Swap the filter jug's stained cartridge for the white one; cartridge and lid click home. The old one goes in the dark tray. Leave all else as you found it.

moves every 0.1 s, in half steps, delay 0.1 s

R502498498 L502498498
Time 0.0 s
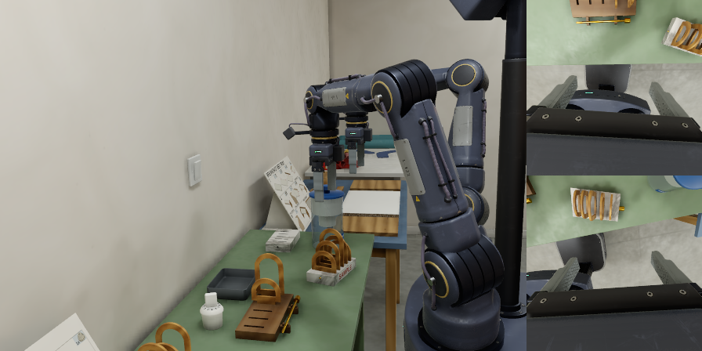C511 R564572631500600500538500593110e630508588 L530572553500600500538500593110e557507479

B500497500
B502490500
L502500498 B504479500
B505469500
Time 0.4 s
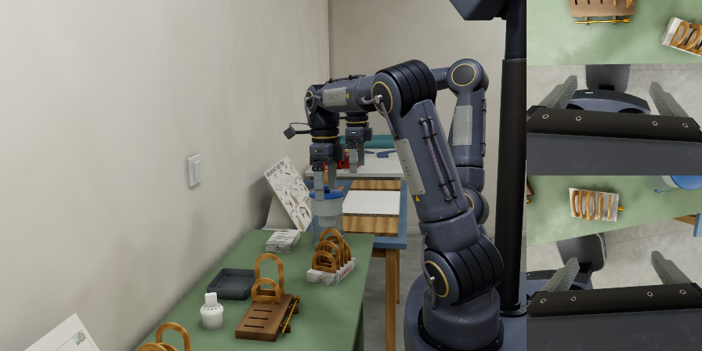C511 R565572634500600500538500593110e630508592 L531572556500600500538500593110e558507484

B506459500
B508451499
B510444499
R502500500 B510439499
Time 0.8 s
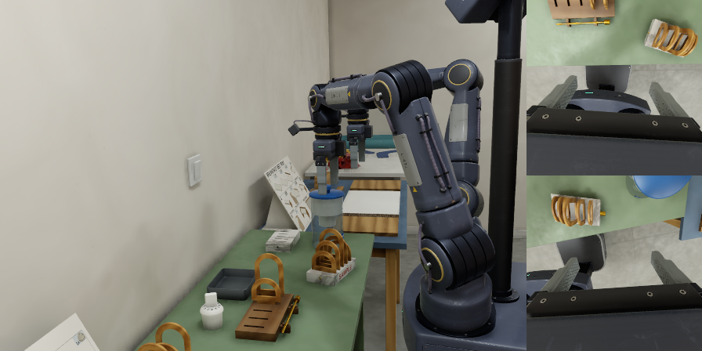C511 R570572655500600500538500593110e635508611 L536572577500600500538500593110e562507503

B511434500
B511433500
B511432499
B511432499
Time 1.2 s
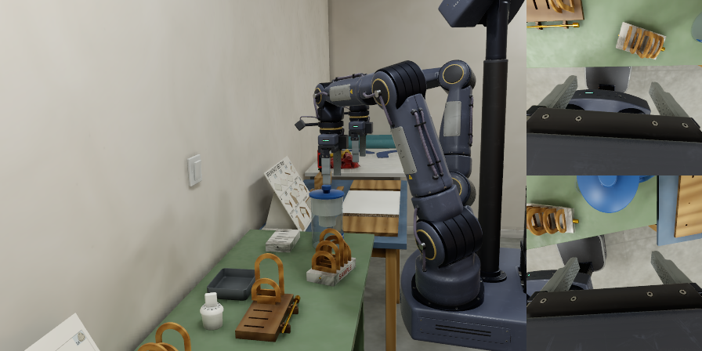C511 R576572683500600500538500593110e642508640 L542572605500600500538500592110e569507531

B511436499
B510441500
B508448500
L500498494 B507454500
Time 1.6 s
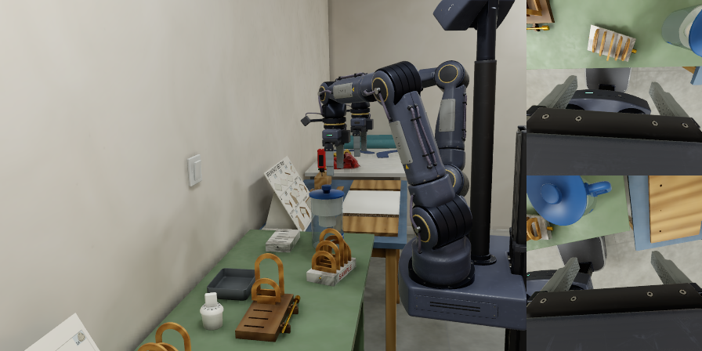C511 R582572708500600500538500592110e648508665 L548572630500600500538500592110e574507556

B506462499
B505473499
B503483500
hold
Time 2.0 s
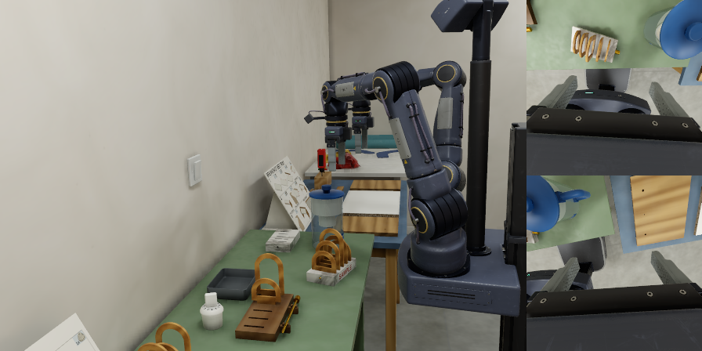C511 R585572720500600500538500592110e651508677 L551572643500600499538500592110e577507569

hold
R500498496500498500460 L502500498500500500460 B500500500
R492504502498488504460 L500502508500500500460
R486512506498478506460 L501506520500498500460
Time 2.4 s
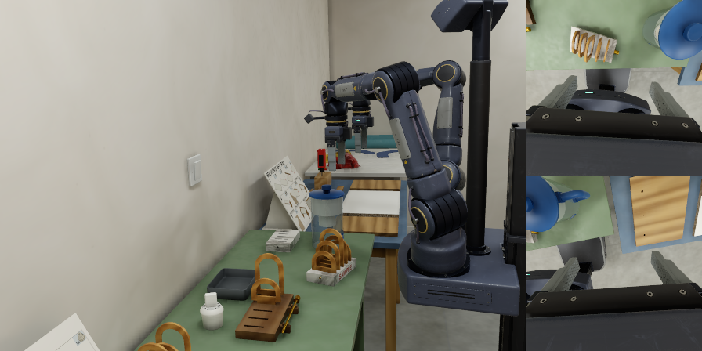C511 R585573720499600499535501594110e650508678 L551572643500600500538500592110e577507570

R480514503498470508500 L499510524
R476514501496466510460 L499510524500498500460
R474514501496466512470 L499512528500498500465
R474514501496464512500 L499512534502498500500
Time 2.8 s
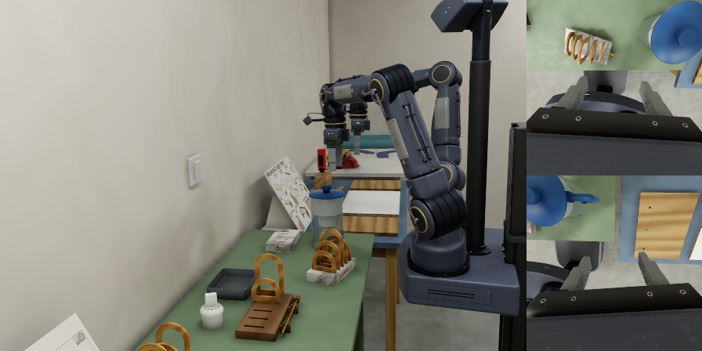C511 R580576722493600495512506599059e647508679 L550575649500600499537501593064e576509576

R476514501496464510500 L499512534502498500500
R476514501496464510500 L499514534
R476514501496464510500 L499514532500496502500
R476514501496464510500 L499512532
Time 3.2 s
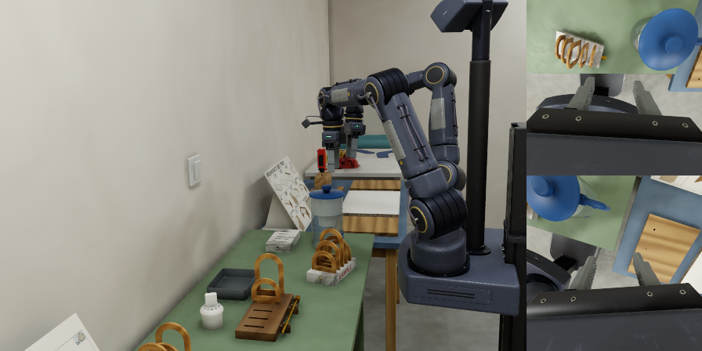C511 R574580722488599489484509598056e643509682 L550578657500600499535500594058e575511583

R478514501496464512500 L497512532502496500500
R478516499496464512500 L497514534
R478516497496464510500 L497514534500498500500
R480516499496464510500 L499514534500498500500
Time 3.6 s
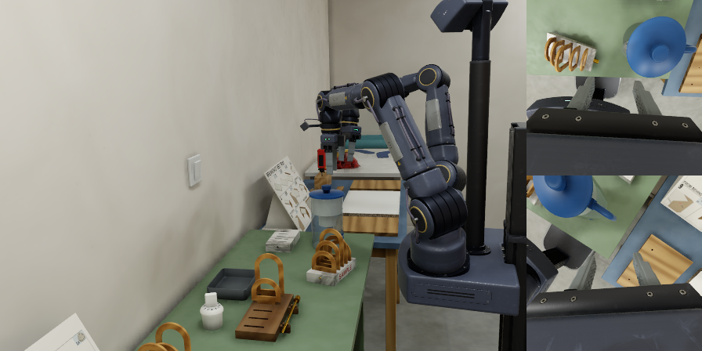C511 R569583723485597482458510590056e639510686 L549581665500600500533500594058e574514591

R482516499496464510500 L499514532
R482514497496464510500 L499512532502496500500
R484514495496464510500 L499512534
R484516495496464512500 L497514534
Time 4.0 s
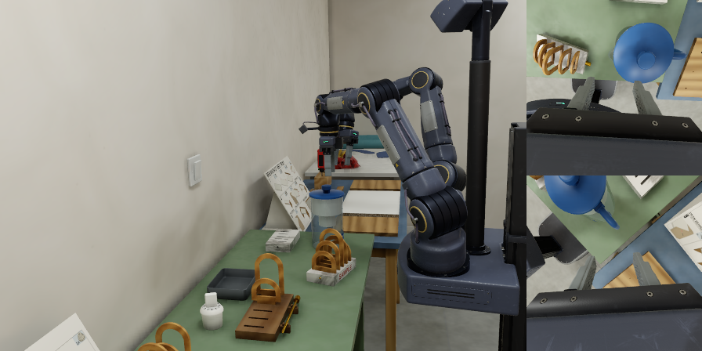C511 R565587723484595474435510575056e634513690 L549584673500600500531500595058e573519598

R486516496496466512500 L499514534500498502500
R486518496496466510500 L499512532500496502500
R484524495496464510500 L499512530
R480534493496464510500 L497512528502498500500
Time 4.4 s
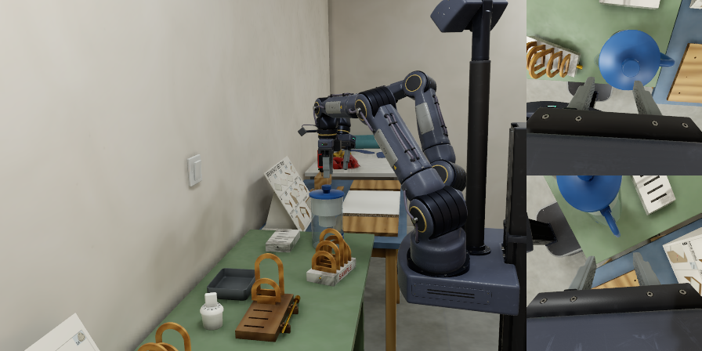C511 R562591723484593466417506556056e630516695 L548587680500600500529501596058e573524605

R478544489496464510500 L499510526
R480550487496464510500 L499508522500498500500
R488544486496470510500 L501506516500498500500
R494536488498476508500 L500504510
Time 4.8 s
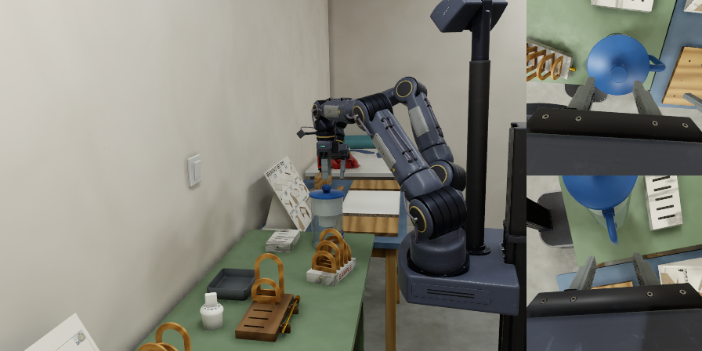C511 R558600721487591460406502535056e625520699 L548589685500600500528500596058e572527609

R498518490 L502500504
R500506494500496500500
R500498496500500500500
hold
hold
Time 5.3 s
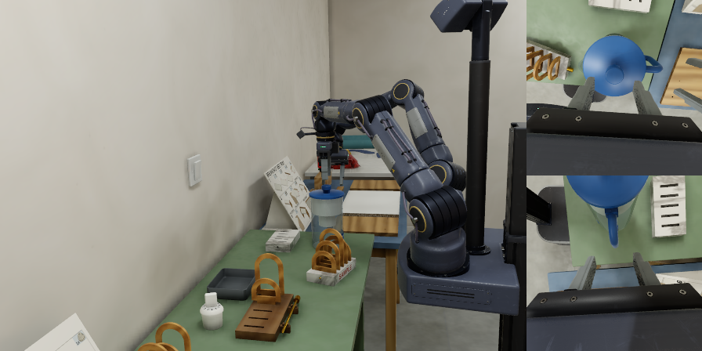C511 R557604720488590458404500528056e624522702 L548590686500600500528500596058e572529611

R502498498 L500498496
R504496496 L500498494
L500496494
hold
hold
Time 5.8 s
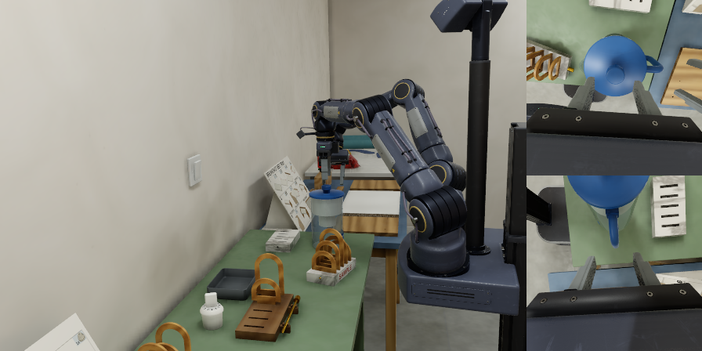C511 R558604720488590458404500528056e624521701 L547589686500600500528500596058e572528611

hold
R498522486 L502512496
R495546476 L502524496
R493558470 L500530496
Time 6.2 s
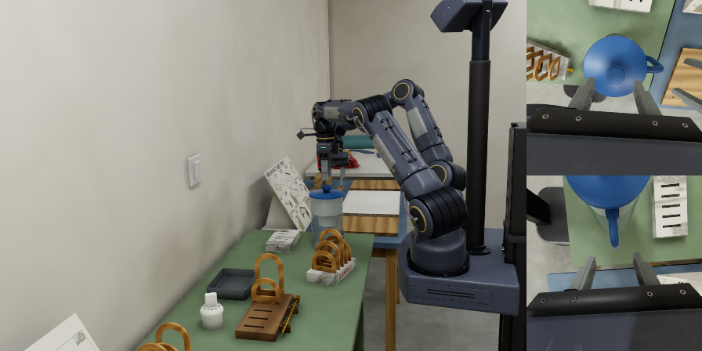C511 R557609718488590458404500528056e623522702 L548592686500600500528500596058e572528611

R493556472 L500530498
R493560470 L502530498
R493558470 L502528498
R495552472 L500526498
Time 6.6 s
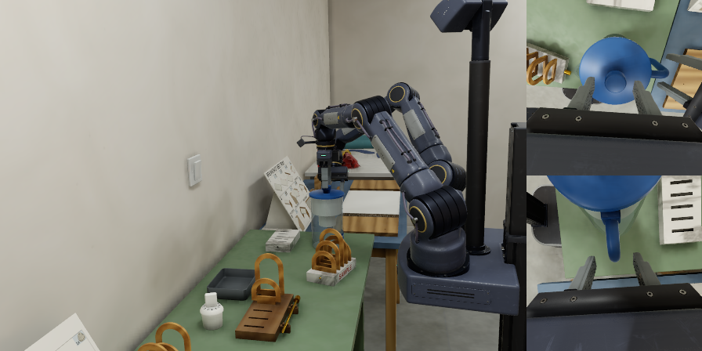C511 R555622712488590458404500528056e619525704 L548598686500600500528500596058e571529611

R495544476 L500524496
R498526486
R500506494 L502502496
L502498498
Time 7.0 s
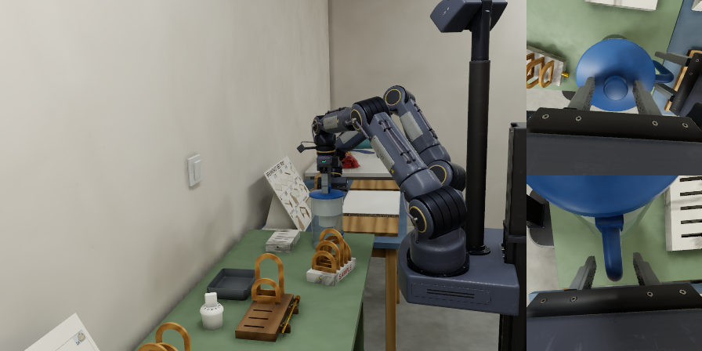C511 R554628709488590458404500528056e617527706 L548602686500600500528500596058e571530612

R500496498500500500460 L502498498500500500460
R500498498500500500460 L500498498500500500460
R502498498500500500460 L500498498502500500460
R502498498
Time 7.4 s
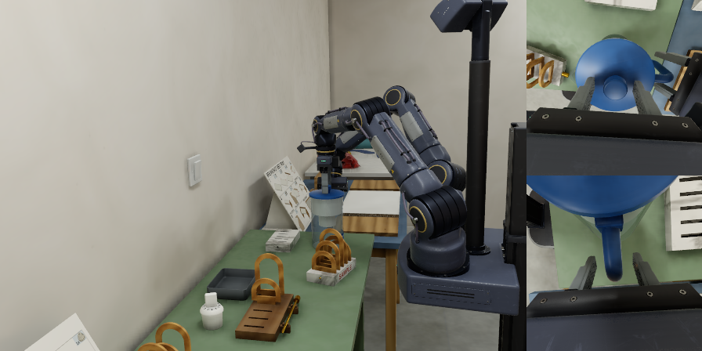C511 R554628709488590458404500528040e617527706 L547602686500600500528500596058e571530612

R502498498500500500460 L502498496500500500500
L502498496500500500460
L500500496500500500467
hold
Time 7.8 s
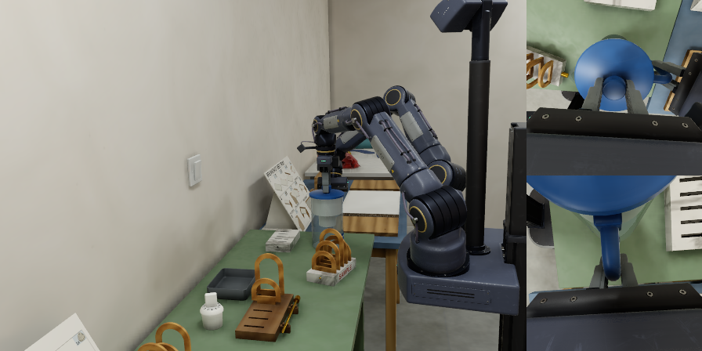C511 R554628709488590458404500528016e617527706 L548602686500600500528500596032e571530612

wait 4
L500492496
L500482496
L500474496
L502474496
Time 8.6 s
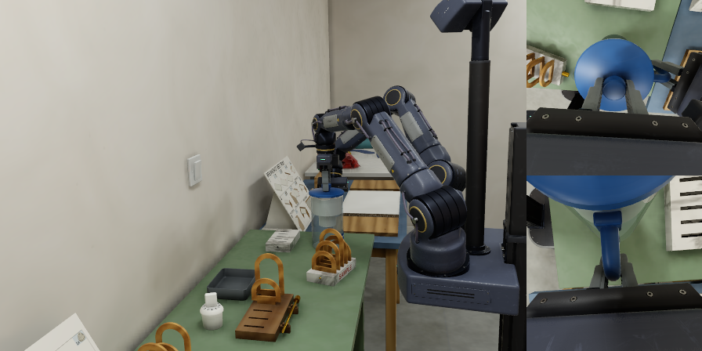C511 R554628709488590458404500528016e617527706 L547599686500600500528500596032e571529611

L502464498
L502454498
L502468496
L502488496
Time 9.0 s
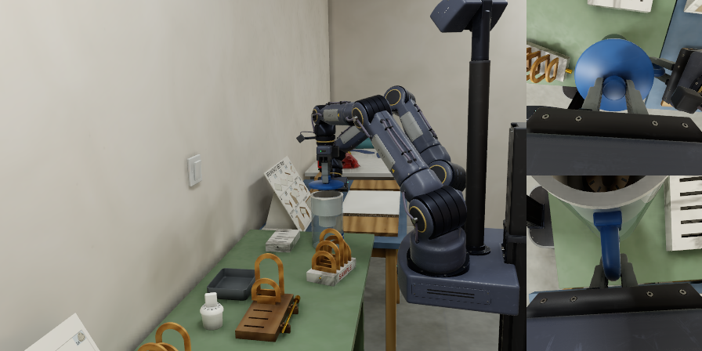C511 R554628709488590458404500528016e617527706 L548592686500600500528500596032e572528611

hold
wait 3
L502500498
hold
hold
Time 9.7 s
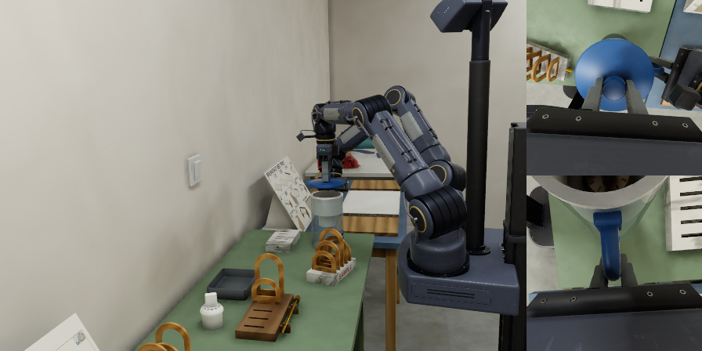C511 R554628709488590458404500528016e617527706 L548592686500600500528500596032e572528611

L502498498
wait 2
L494478490500502500500
L483464481500508500500
L463474467500518500500
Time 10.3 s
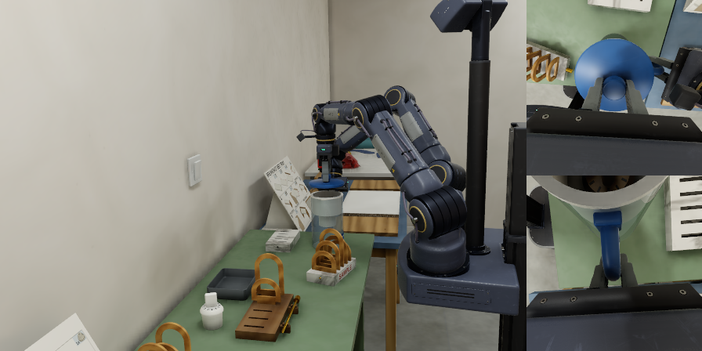C511 R554628709488590458404500528016e617527706 L547589685500600500529500596032e571528610

L448498452500528500500
L434512442500534500500
L432516440500536500500
L432520440500536500500
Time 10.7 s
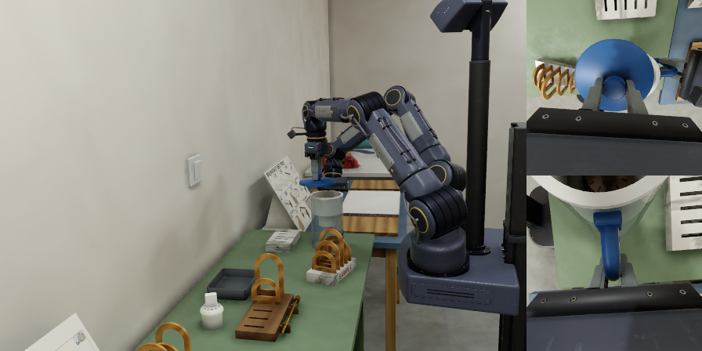C511 R554628709488590458404500528016e617527706 L535590676500600500548500588032e564525602

L430520440500536500500
L434522440500538500500
L438526444500538502500
L444530448500536502500
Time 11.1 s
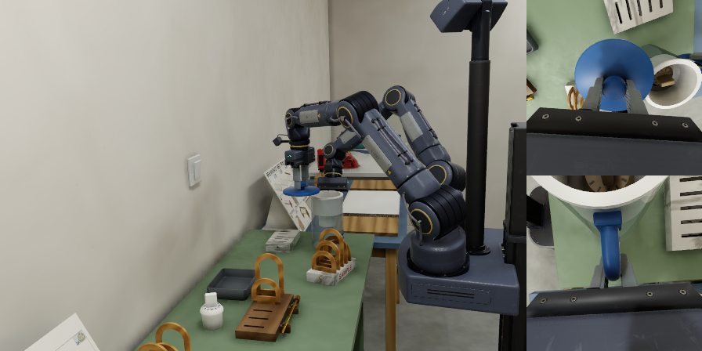C511 R554628709488590458404500528016e617527706 L522594665501600500568499574032e558525596

L449534454500534500500
L453544458500532500500
L457556463500526502500
L461574465500514502500
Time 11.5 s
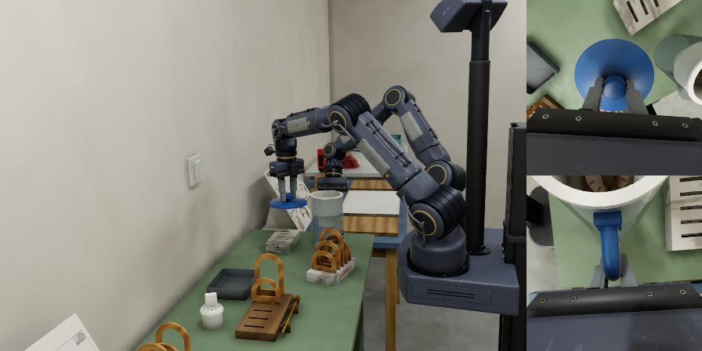C511 R554628709488590458404500528016e617527706 L510603655500600500585500552032e550528589

L471590471500504500500
L481602479
L492604490
L498604496
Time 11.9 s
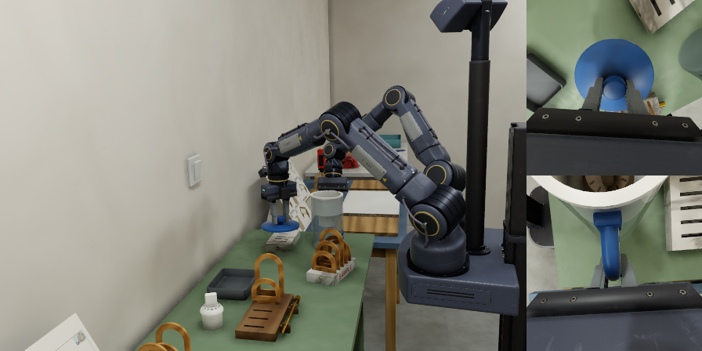C511 R554628709488590458404500528016e618527706 L504623650500600500587500549032e544534591

L502602498
L502588498
L502568498
L500546498
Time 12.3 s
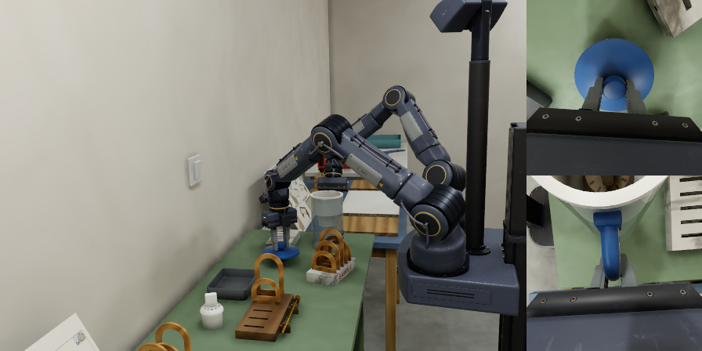C511 R554628709488590458404500528016e618527706 L504642650500600500587500549032e541541595

R500498498500500500540 L500530498500500500524
L500514498
hold
hold
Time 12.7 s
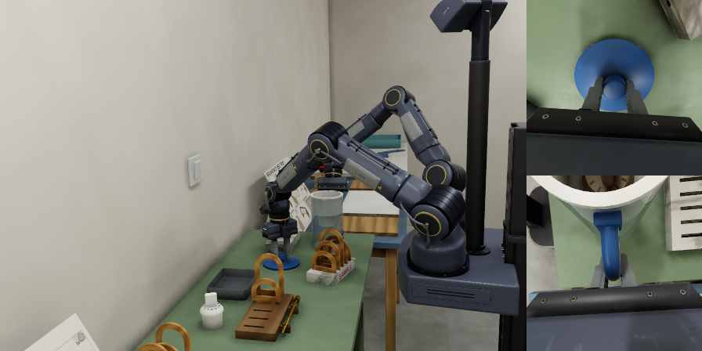C511 R554628709488590458404500528029e617527706 L504649650500600500587500549032e539545597

hold
hold
hold
hold
R502466498492500504500 L502462498
